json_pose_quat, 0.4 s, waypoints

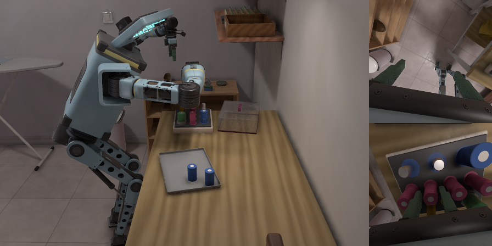R 453 -122 91, 0 0 -100, -23 -97 0, 40. L 436 345 244, 1 0 -100, 0 -100 0, 110. Base. Camera 37 -1865 828, 19 89 -42, 98 -22 -3
{"right": {"position": [0.453, -0.122, 0.091], "rotation": [0.001, -0.993, 0.115, 0.000], "gripper": 0.040}, "left": {"position": [0.436, 0.345, 0.244], "rotation": [0.002, 1.000, 0.000, 0.005], "gripper": 0.110}, "base": [0.000, 0.000, 0.000]}

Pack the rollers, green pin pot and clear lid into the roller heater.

{"right": {"position": [0.450, -0.133, 0.122], "rotation": [0.001, -0.993, 0.115, -0.001]}, "left": {"position": [0.437, 0.345, 0.245]}}
